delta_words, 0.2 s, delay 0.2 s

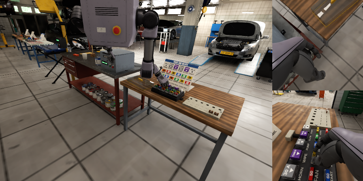R 327 541 1199, 35 88 32, 58 7 -82, 4, tips 15 33 125, 22 61 126, 5 43 74, -11 40 66, -27 37 59. L -303 414 1492, -41 82 -40, -72 -56 -40, 24, tips 15 -20 124, 23 -73 125, 5 -44 74, -11 -40 66, -27 -38 59. Base. Camera 631, 2 46 89, 100 -4 0

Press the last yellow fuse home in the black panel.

R right 2 up 1 away 1 tipnear 4 cw 3 tipleft 4 close 4t501509497i499490497m500500499r500500500l500500499 L right 0 open 1t500500500i500500500m500500501r500500500l500500499 B500500500
